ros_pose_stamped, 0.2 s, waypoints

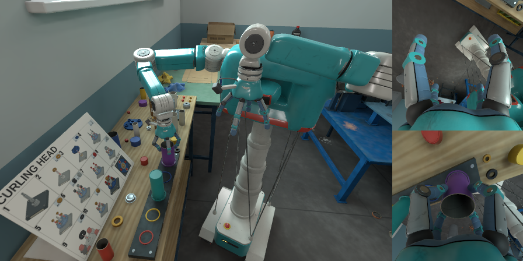R 382 -327 100, -1 3 -100, -69 72 2, 50, tips 0 -32 122, 32 0 122, 0 32 122, -32 0 122. L 418 -22 356, 0 0 -100, 0 -100 0, 126, tips 0 73 123, 73 0 123, 0 -73 123, -73 0 123. Base. Camera 930 87 663, -73 -37 -57, -46 89 2
right_pose: {position: {x: 0.3822, y: -0.3269, z: 0.1003}, orientation: {x: -0.375, y: 0.927, z: 0.013, w: 0.002}}
right_gripper: {position: 0.0503}
right_thumb: {thumb_x: 0.0000, thumb_y: -0.0316, thumb_z: 0.1223}
right_index: {index_x: 0.0323, index_y: 0.0000, index_z: 0.1220}
right_middle: {middle_x: 0.0000, middle_y: 0.0321, middle_z: 0.1220}
right_ring: {ring_x: -0.0322, ring_y: 0.0000, ring_z: 0.1221}
left_pose: {position: {x: 0.4175, y: -0.0220, z: 0.3562}, orientation: {x: 1.000, y: 0.000, z: -0.001, w: 0.000}}
left_gripper: {position: 0.1261}
left_thumb: {thumb_x: 0.0000, thumb_y: 0.0727, thumb_z: 0.1231}
left_index: {index_x: 0.0728, index_y: 0.0000, index_z: 0.1231}
left_middle: {middle_x: 0.0000, middle_y: -0.0728, middle_z: 0.1231}
left_ring: {ring_x: -0.0728, ring_y: 0.0000, ring_z: 0.1231}
base: {forward: 0.0000, left: 0.0000, turn_left: 0.000}

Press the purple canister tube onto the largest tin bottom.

right_pose: {position: {x: 0.3825, y: -0.3275, z: 0.0862}, orientation: {x: -0.376, y: 0.926, z: 0.017, w: 0.002}}
right_gripper: {position: 0.0355}
right_thumb: {thumb_x: 0.0000, thumb_y: -0.0136, thumb_z: 0.1153}
right_index: {index_x: 0.0070, index_y: 0.0000, index_z: 0.1121}
right_middle: {middle_x: -0.0010, middle_y: 0.0060, middle_z: 0.1120}
right_ring: {ring_x: -0.0064, ring_y: -0.0010, ring_z: 0.1113}
left_pose: {position: {x: 0.4182, y: -0.0225, z: 0.3558}, orientation: {x: 1.000, y: 0.000, z: 0.000, w: 0.000}}
